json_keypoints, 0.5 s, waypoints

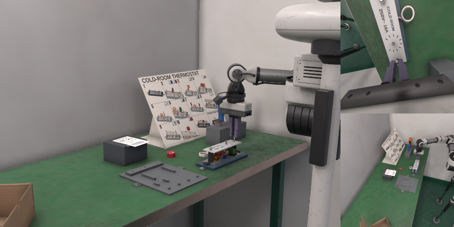R 599 -136 889, 0 1 -100, 100 5 0, 9. Base. Camera -295 1022 1284, 71 -67 -21, -68 -73 -1
{"arm": {"points": [599.2, -137.0, 1009.3, 584.1, -136.5, 889.4, 613.6, -135.0, 889.3]}, "base": [0.0, 0.0, 0.000]}

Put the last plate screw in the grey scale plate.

{"arm": {"points": [600.7, -136.8, 998.8, 590.4, -136.0, 878.8, 610.4, -135.0, 878.8]}, "base": [-0.4, -0.1, 0.000]}
